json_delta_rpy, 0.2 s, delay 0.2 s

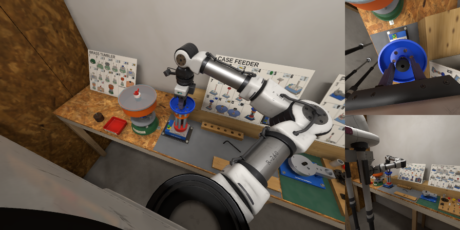R 653 142 244, 1 0 -100, 100 1 1, 42. Base. Camera 241 29 662, 60 24 -77, 37 -93 0

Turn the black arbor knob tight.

{"arm": {"position": {"x": 0.7, "y": 0.3, "z": -0.1}, "rotation": {"roll": -0.4, "pitch": 0.0, "yaw": 24.8}}}
